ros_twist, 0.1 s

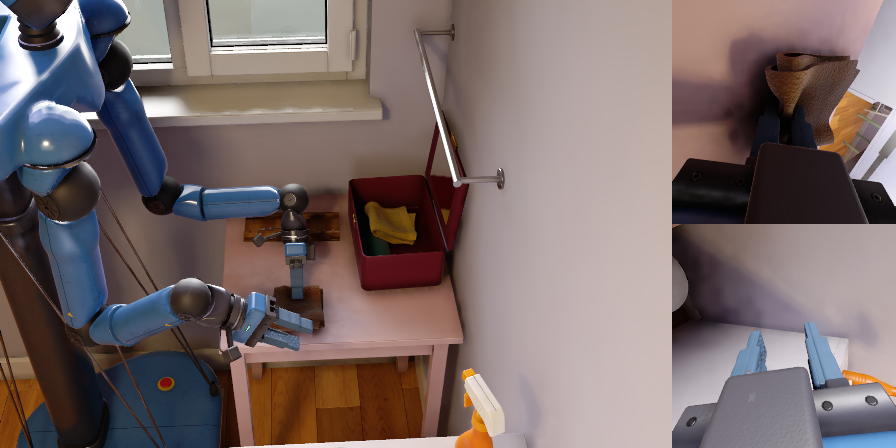R 477 -315 251, 87 1 -49, 49 0 87, 42. L 471 17 23, 1 -61 -79, 1 -79 61, 14. Base. Camera 495 -1392 1468, 4 75 -66, 100 -5 0

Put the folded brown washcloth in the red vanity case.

right_twist: {linear: {x: 0.000, y: 0.000, z: 0.000}, angular: {x: 0.00, y: 0.00, z: 0.00}}
right_gripper: {position: 0.042}
left_twist: {linear: {x: 0.001, y: 0.000, z: 0.030}, angular: {x: 0.00, y: 0.00, z: 0.00}}
left_gripper: {position: 0.007}
cmd_vel: {linear: {x: 0.000, y: 0.000}, angular: {z: 0.00}}
